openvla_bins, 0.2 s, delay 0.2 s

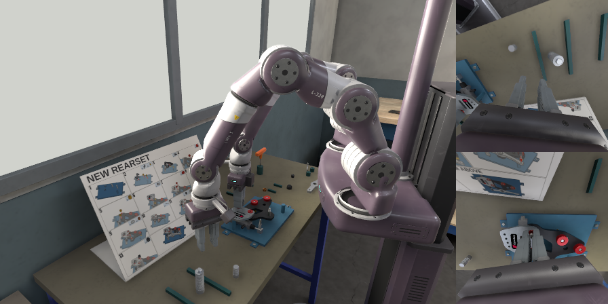R 38 172 993, 0 92 39, 39 -36 85, 9. L -54 238 774, 0 92 40, -88 19 -44, 27. Base. Camera 623, 0 -92 -39

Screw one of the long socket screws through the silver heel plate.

128 128 128 128 211 163 0 128 128 128 128 128 128 72 128 128 128
